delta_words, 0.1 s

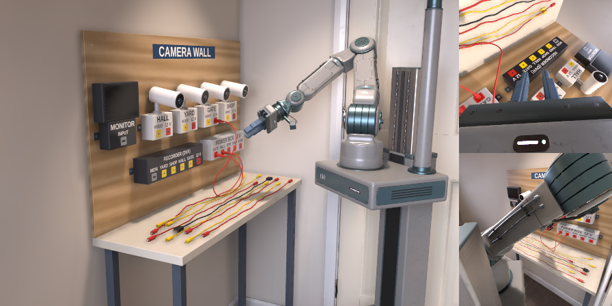R 70 273 1801, -81 49 -33, -11 -67 -74, 23. Base. Camera 542, 0 19 98, 100 0 0

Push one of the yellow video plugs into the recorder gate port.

R left 22 down 9 near 53 tipaway 3 ccw 7 B500500500
